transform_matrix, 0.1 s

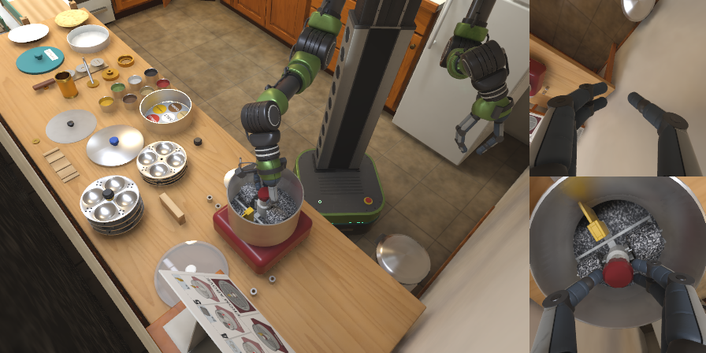R 665 -505 223, -1 0 -100, -96 -29 1, 40, tips 0 -29 146, 12 28 146, -12 28 147. L 603 57 338, 33 -11 -94, 28 96 -1, 28, tips 0 23 146, 12 -23 147, -12 -22 146. Base. Camera 1250 -587 1064, -61 8 -79, 6 100 5
right matrix: 0.292 -0.956 -0.012 0.665 -0.957 -0.292 0.001 -0.505 -0.004 0.011 -1.000 0.223; gripper: 0.040; thumb: 0.000 -0.029 0.146; index: 0.012 0.028 0.146; middle: -0.012 0.028 0.147
left matrix: -0.903 0.276 0.330 0.603 0.255 0.961 -0.106 0.057 -0.347 -0.011 -0.938 0.338; gripper: 0.028; thumb: 0.000 0.023 0.146; index: 0.012 -0.023 0.147; middle: -0.012 -0.022 0.146
base: 0.000 0.000 0.000

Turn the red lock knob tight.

right matrix: 0.809 -0.588 0.004 0.665 -0.588 -0.809 -0.005 -0.504 0.006 0.002 -1.000 0.223; gripper: 0.044; thumb: 0.000 -0.032 0.146; index: 0.012 0.029 0.146; middle: -0.012 0.030 0.147
left matrix: -0.902 0.276 0.330 0.603 0.255 0.961 -0.107 0.056 -0.347 -0.012 -0.938 0.337; index: 0.012 -0.022 0.147
